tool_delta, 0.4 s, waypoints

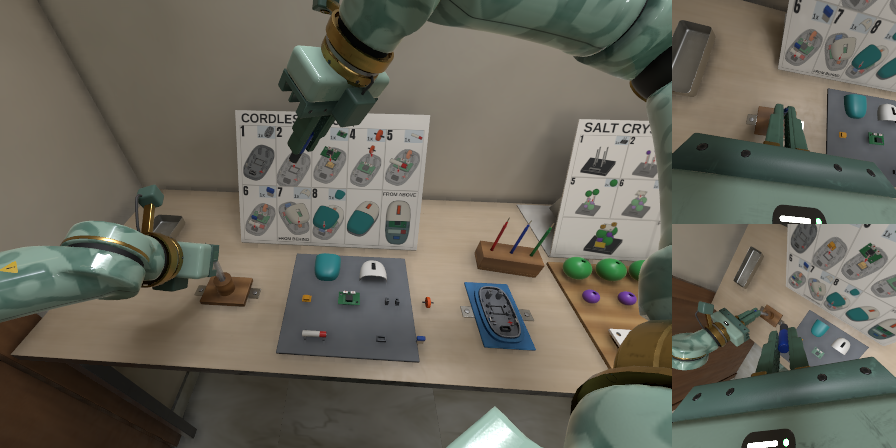R -44 185 358, -47 85 25, 71 20 67, 13. L -226 391 334, 9 73 67, 99 -1 -12, 4. Base. Head -30 43. Camera 1315, 0 69 73, 100 0 0

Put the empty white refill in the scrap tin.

R500500500500500500487 L578490420500501481496 B500500500 E501500
